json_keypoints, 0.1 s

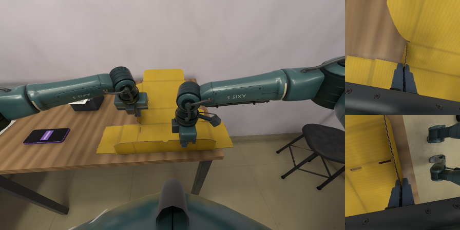R 403 -42 55, 0 0 -100, -100 -6 0, 3. L 538 148 74, 33 1 -94, 5 -100 0, 2. Base. Head 0 44. Camera 111 0 478, 72 0 -69, 0 -100 0
{"right": {"points": [402.6, -42.5, 174.9, 414.0, -41.5, 54.9, 391.4, -42.8, 54.9]}, "left": {"points": [498.2, 146.1, 187.3, 538.2, 136.9, 74.0, 537.1, 158.9, 74.0]}, "base": [0.0, 0.0, 0.000], "head": [0.000, 0.768]}

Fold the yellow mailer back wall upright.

{"right": {"points": [403.9, -43.0, 171.9, 414.1, -42.3, 51.9, 393.8, -43.4, 51.9]}, "left": {"points": [476.8, 145.9, 180.3, 529.9, 137.3, 72.4, 528.7, 160.2, 72.4]}, "base": [0.1, 0.0, 0.000]}
